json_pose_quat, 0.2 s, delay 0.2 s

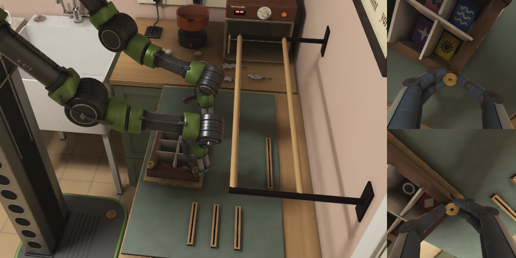R 601 -117 82, 3 -3 -100, 71 -70 4, 14, tips 0 -17 144, 12 13 145, -12 15 146. L 606 124 82, 2 -4 -100, -40 91 -4, 15, tips 0 16 144, 12 -16 146, -12 -16 146. Base. Camera 681 -977 1091, -7 72 -69, 99 11 1
{"right": {"position": [0.601, -0.117, 0.082], "rotation": [0.019, 0.922, 0.387, 0.008], "gripper": 0.014, "thumb": [0.000, -0.017, 0.144], "index": [0.012, 0.013, 0.145], "middle": [-0.012, 0.015, 0.146]}, "left": {"position": [0.606, 0.124, 0.082], "rotation": [0.004, -0.205, 0.978, -0.022], "gripper": 0.015, "thumb": [0.000, 0.016, 0.144], "index": [0.012, -0.016, 0.146], "middle": [-0.012, -0.016, 0.146]}, "base": [0.000, 0.000, 0.000]}

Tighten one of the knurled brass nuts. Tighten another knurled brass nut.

{"right": {"position": [0.600, -0.118, 0.083], "rotation": [0.019, 0.947, 0.320, 0.006], "gripper": 0.000, "thumb": [0.000, 0.009, 0.130], "index": [0.012, -0.005, 0.137], "middle": [-0.012, -0.008, 0.135]}, "left": {"position": [0.605, 0.123, 0.082], "rotation": [0.002, -0.114, 0.993, -0.022], "gripper": 0.000, "thumb": [0.000, -0.010, 0.130], "index": [0.012, 0.006, 0.136], "middle": [-0.012, 0.006, 0.136]}}
